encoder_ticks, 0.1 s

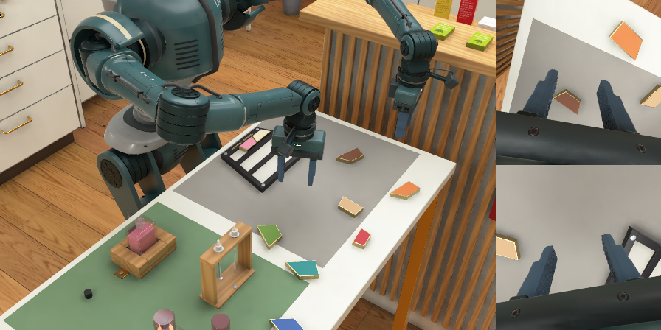R joints 96 22 -107 102 -87 75 -35, 417 -49 72, 0 0 -100, -92 -40 1, 55. L joints 104 31 -113 75 105 -78 49, 560 200 127, 1 0 -100, 16 -99 0, 48. Torso joints 438. Base. Camera 917 -964 911, -45 65 -61, 82 57 0
3139,2302,835,3214,1053,2903,1655,55,3227,2402,766,2898,3247,1160,2605,48,438,0,0,2048

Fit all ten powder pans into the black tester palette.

3141,2389,825,3183,1061,2909,1445,55,3204,2337,771,2898,3240,1181,2620,48,438,0,0,2048
